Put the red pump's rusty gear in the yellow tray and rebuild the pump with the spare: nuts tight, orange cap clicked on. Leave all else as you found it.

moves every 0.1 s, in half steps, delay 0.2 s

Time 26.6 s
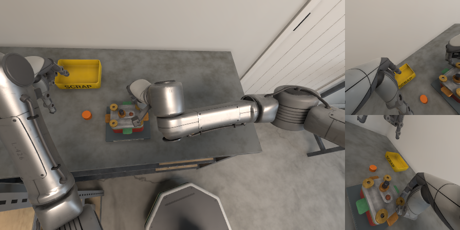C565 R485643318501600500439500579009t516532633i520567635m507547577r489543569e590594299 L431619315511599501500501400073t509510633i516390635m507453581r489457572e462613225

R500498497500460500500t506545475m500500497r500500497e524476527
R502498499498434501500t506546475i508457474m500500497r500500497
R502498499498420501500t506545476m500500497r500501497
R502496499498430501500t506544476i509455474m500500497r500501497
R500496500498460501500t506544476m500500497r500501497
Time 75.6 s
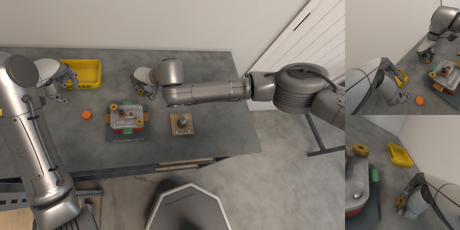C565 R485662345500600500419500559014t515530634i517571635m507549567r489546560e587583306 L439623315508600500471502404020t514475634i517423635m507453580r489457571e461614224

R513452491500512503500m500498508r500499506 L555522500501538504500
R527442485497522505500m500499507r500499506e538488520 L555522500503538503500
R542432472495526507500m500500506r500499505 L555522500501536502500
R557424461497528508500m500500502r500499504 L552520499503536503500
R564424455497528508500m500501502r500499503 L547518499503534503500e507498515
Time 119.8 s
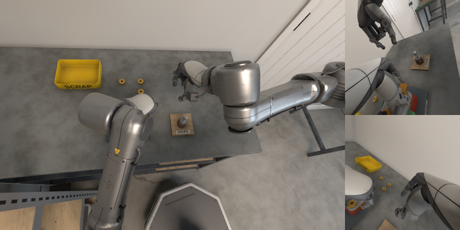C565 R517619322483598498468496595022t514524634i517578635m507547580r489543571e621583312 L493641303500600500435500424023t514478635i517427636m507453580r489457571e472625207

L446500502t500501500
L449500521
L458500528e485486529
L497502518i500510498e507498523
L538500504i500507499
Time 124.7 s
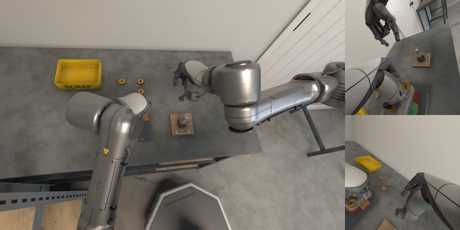C565 R517619322483598498468496595022t514524634i517578635m507547580r489543571e621583312 L487639304500600500436500423003t516464633i518438633m507452573r489457565e469623206

Lt500493498i501505498r500498499
Lt500493498i501506498m500500499r500499500
Lt499497499i500502500m500500502r500500502
Lt499505501i499494501m500502504r500501506
Lt498510502i499489502m500501508r500503508
Lt498511502i499487502m500499505r500501507
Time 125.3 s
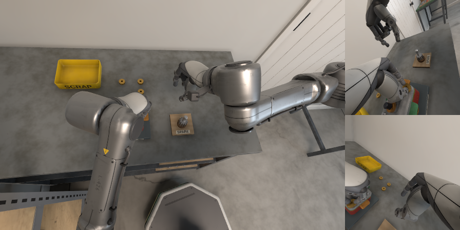C565 R517619322483598498468496595022t514524634i517578635m507547580r489543571e621583312 L487639303500600500436500423000t517462633i518438633m507452571r489455563e469623206

Lt498513502m500499504
Lt498513501i500497500m500500502
Lt498512501m500500502
L500502494t500502500i500501500m500500502
L512504477t500497500
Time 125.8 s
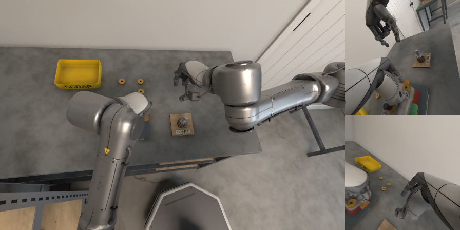C565 R517619322483598498468496595022t514524634i517578635m507547580r489543571e621583312 L487640303500600500436500423020t514475634i517426635m507453578r489456571e469623206

L518506463e515512471
L496504474e503504482
L466500500t500498500e486492505
L452500521
L455500534i499505499
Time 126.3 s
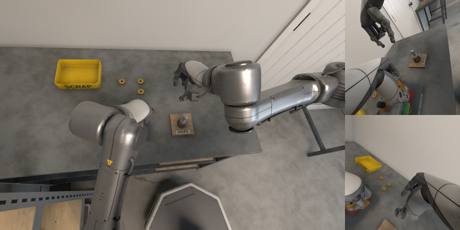C565 R517618322483598498468496595022t514524634i517578635m507547580r489543571e621583312 L487641299500600500436500424019t515473634i517425636m507453580r489456571e469624202

L483500541i499511499
L521498540500500500500i500507499
L550496520i500501500
L558496497
L553498475
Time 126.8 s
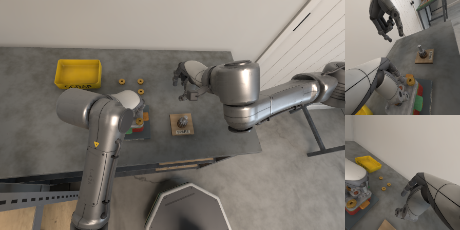C565 R516619322483599498468497595022t514524634i517578635m507547580r489543571e621583312 L484641308501600500435500424016t515472634i516428635m507453580r489456571e468622210

L547500462i500499500
L517498456t503486498e514512467
L484498458t503486498
L458498476t501496499
L445500500t500501500
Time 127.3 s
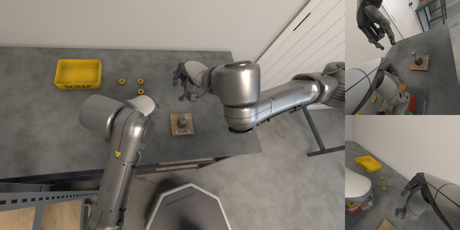C565 R517619322483598498468496595022t514524634i517578635m507547580r489543571e621583312 L492641301500600500435500424017t515472634i517426635m507453580r489456571e472625203

L449500521
L458500528t500502501i499505499
L497500521i499511499
L536500505i500508499
L543498497i500502500
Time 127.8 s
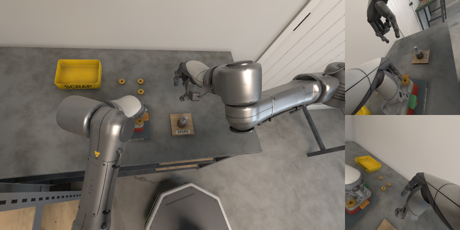C565 R517619322483598498468496595022t514524634i517578635m507547580r489543571e621583312 L481641303500600500435500424017t515472634i516424636m507453580r489456571e467622205

Li500499500
hold
hold
hold
hold
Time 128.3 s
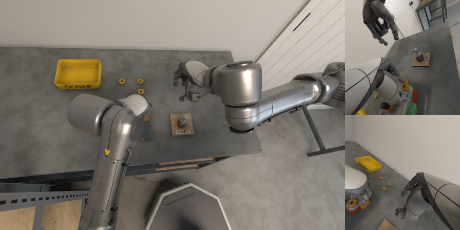C565 R517619322483598498468496595022t514524634i517578635m507547580r489543571e621583312 L487641303500600500435500424016t515472634i516426635m507453580r489456571e469623205

hold
Lt500498500i500502500
Lt501495500i500505500
Lt501495500
Lt500499500i500503500
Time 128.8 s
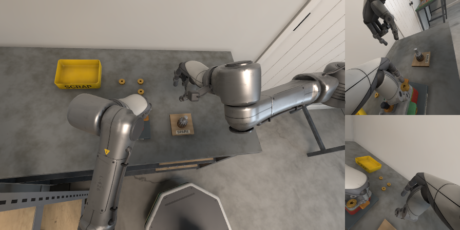C565 R517619322483598498468496595022t514524634i517578635m507547580r489543571e621583312 L487641303500600500435500424014t515471634i516428635m507453580r489456571e469623205

Lt501495499i501504499r500500499
Lt501489497i502509497m500500497r500500497
Lt501491498i501507498
L502492499t501489497i501508498m500500496r500500497
L503486497t501489497m500500497r500500497
L502486499t501488497i501510497m500500497r500500497
Lt501487497i501512497m500500497r500500497
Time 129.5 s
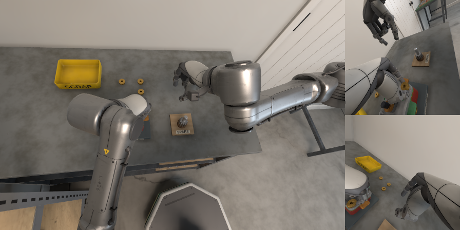C565 R517619322483598498468496595022t514524634i517578635m507547580r489543571e621583312 L487641303500600500435500424011t515469634i517431635m507453576r489456568e469623206

Lt502485496i502514496m500500497r500499497
Lt501487497i502511497m500500497r500499497
Lt500493499i501504499m500500497
L503504497t500494498i501505498m500499498r500499499
Lt500494498i501506498
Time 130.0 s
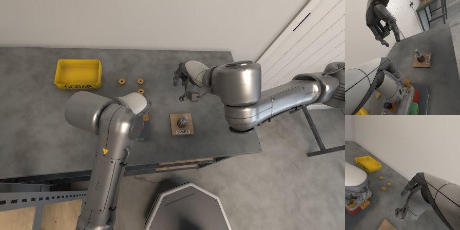C565 R517619322483598498468496595022t514524634i517578635m507547580r489543571e621583312 L487639303500600500435500424000t517461633i517438634m507453572r489455563e468623206

Lt499498499i500502499m500500502r500500502
Lt498506501i499494501m499501506r500501506
Lt498511501i499489501m499501504r500501506
Lt498512502i499488502m500502505r500501506
Lt498513502i499492501m500501504r500501504
Lt498513502i500498501
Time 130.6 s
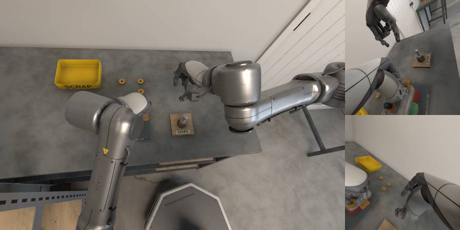C565 R517619322483598498468496595022t514524634i517578635m507547580r489543571e621583312 L487639303500600500435500424003t517463633i517433634m507453575r489456567e468623206

Lt498513502m500500502
L500500494t500503500i500501500m500499502
L510502478t500497500e512508487
L517506464
L496506474
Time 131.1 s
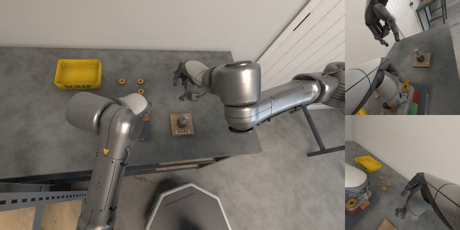C565 R517619322483598498468496595022t514524634i517578635m507547580r489543571e621583312 L487640303500600500435500424021t514477635i517426636m507454579r489457571e469624205

L467502499t500498500
L452500521
L455500534
L483500541i499511498
L521498540i500507499
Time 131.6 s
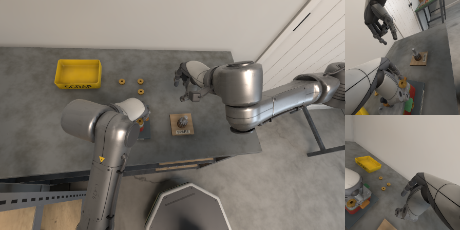C565 R518618322483598498468496595022t514524634i517578635m507547580r489543571e621583312 L484641301500600500435500424022t515473635i517417637m507453580r489457571e468623203

L550496520i500501500
L558496497
L553496475e531516489
L547498462
L517498456t503487498
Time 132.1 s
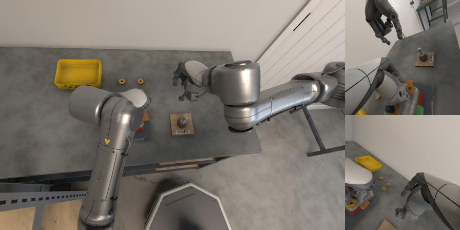C565 R517619322483598498468496595022t514524634i517578635m507547580r489543571e621583312 L488641307500600500435500424025t513481636i516427635m507453580r489457571e471623208

L484498458t503486498
L456500477t501495499
L445500500t500501500
L449500521
L458500528
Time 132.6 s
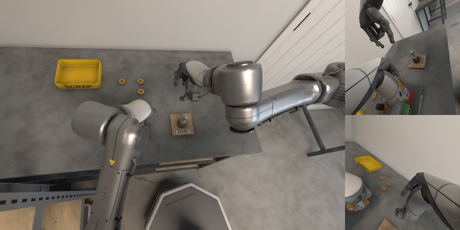C565 R517619322483598498468496595022t514524634i517578635m507547580r489543571e622583312 L487641299500600500435500424014t515469634i517425636m507453580r489457571e469624202

L497500518i500511498
L536500505i500507499e525510513
L541498499i500501500
hold
L506498498
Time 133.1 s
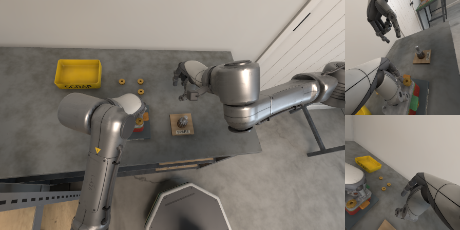C565 R517619322483599498468496595022t514524634i517578635m507547580r489543571e621583312 L486642303501600500435500424016t515472634i516427635m507453580r489457571e469624206

hold
hold
hold
L502498499
hold
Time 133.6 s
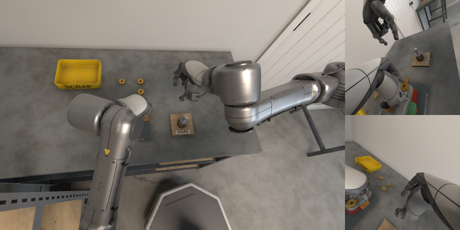C565 R517619322483598498468496595022t514524634i517578635m507547580r489543571e621583312 L487642303500600500435500424016t515472634i517427635m507453580r489457571e470624206

Lt500499500i500502500
Lt501496500i500505500
hold
Lt501496500i500505500
Lt500497499i500503499
Lt500492498i501508497m500500497r500500497
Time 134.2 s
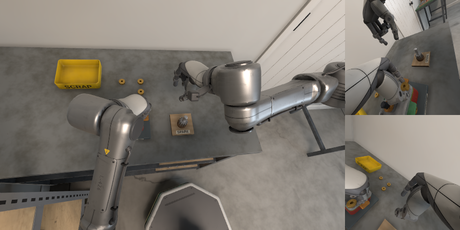C565 R517619322483598498468496595022t514524634i517578635m507547580r489543571e621583312 L487642303500600500435500424012t515470634i517431636m507453580r489457571e470624206

Lt501490497i502510496
L502492499t500490497m500500496r500500497
L502484499t500489497i501510497m500500497r500500497
Lt501488497i501512497m500500497r500500497
L503490497t501486496i502514496m500500497r500500497
Lt501486497m500500497r500499497
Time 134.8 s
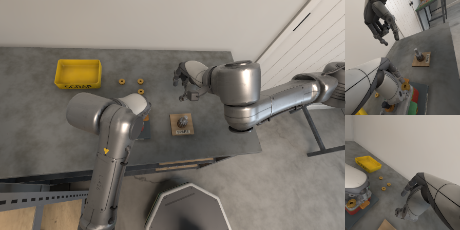C565 R517619322483598498468496595022t514524634i517578635m507547580r489543571e621583312 L487640304500600500435500424009t516468633i517433634m507453575r489456566e469623206

Lt500493499i501506499m500500497r500499497
Lt500494499i501507498m500500497
Lt500493498m500499498r500499499
Lt500493497i501508497
Lt499497499i500503499m500500502r500500502
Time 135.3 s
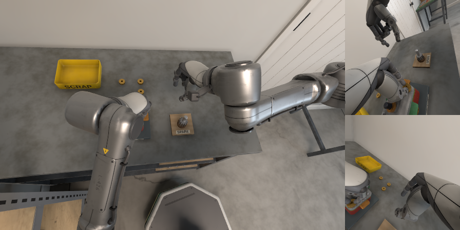C565 R517619322483598498468496595022t514524634i517578635m507547580r489543571e621583312 L487639304500600500435500424000t517462633i518438634m507452570r489455563e469623207

Lt498505501i499495501r500501506
Lt498510502i499489502m499501508r500501506
Lt498511502i499487502r500501506
Lt498513502i499487501
Lt497514502i499496500m500500502
L499504496t498513502m500500502r500500501
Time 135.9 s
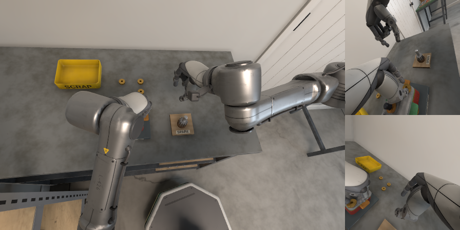C565 R517619322483598498468496595022t514524634i517578635m507547580r489543571e621583312 L487639304500600500435500424008t516464633i517428636m506453578r489456570e469623207

L502500493t500503500i500502500
L512502477t500497500
L517506464t501495500
L495506476
L467502499
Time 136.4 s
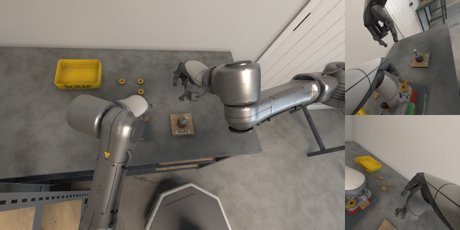C565 R517619322483598498468496595022t514524634i517578635m507547580r489543571e621583312 L488641300500600500435500424019t514474635i517426635m507453580r489456571e470624203

L453500519
L455500534
L483500541i499512499
L520498541i500508499
L550496520i500502500e529506530
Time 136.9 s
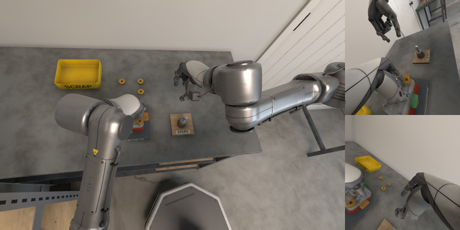C565 R517619322483598498468497595022t514524634i517578635m507547580r489543571e621583312 L481641305500600500435500424017t515472635i516425636m506453580r489456571e466622207

L560496496i500499500e533514508
L554496474e529516488
L545498463t501494499
L516498457t503486498
L482498458t503487498
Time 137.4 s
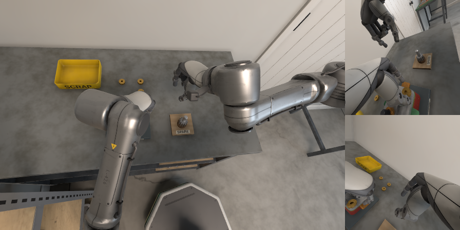C565 R517619322483598498468496595022t514524634i517578635m507547580r489543571e621583312 L492641304500600500435500424025t513481635i516427636m507453580r489456571e472625207

L458500476t501495499
L448500501t500501500
L449500521
L457498530
L496500520t500501500i500511498
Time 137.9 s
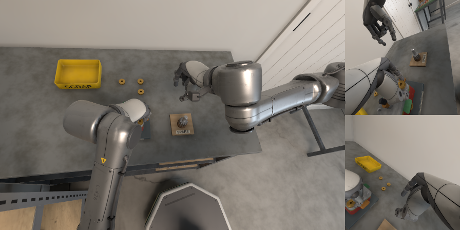C565 R517619322483598498468496595022t514524634i517578635m507547580r489543571e622583312 L484641301501600500435501424020t515471634i517417637m506453580r489456571e467623203

L536502505i500507498e525508513
L543500497i500502500
hold
Li500499501
hold
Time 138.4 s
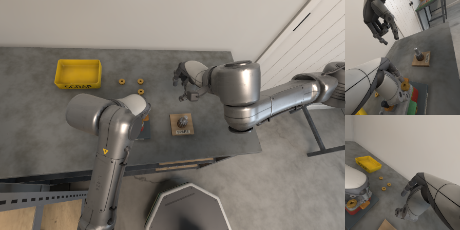C565 R517619322483598498468496595022t514524634i517578635m507547580r489543571e621583312 L487642303500600500435500424016t515472634i517427635m507453580r489456571e469624205

hold
hold
hold
Li500503500
Lt501496501i500506500
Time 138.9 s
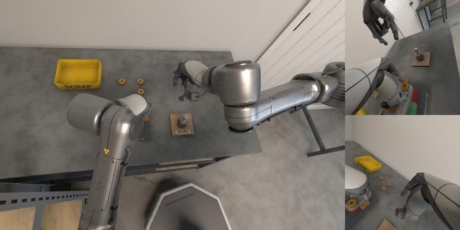C565 R517619322483598498468496595022t514524634i517578635m507547580r489543571e621583312 L487642303500600500435500424016t515472634i517426636m507453580r489456571e469624206

Li500506500
Lt501496500
Li500505499
Lt501492497i501510497m500500498r500500498
Lt501487496i502514495m500500496r500500497
Lt501485496i502515495r500500497
Lt501485496m500500497r500500497
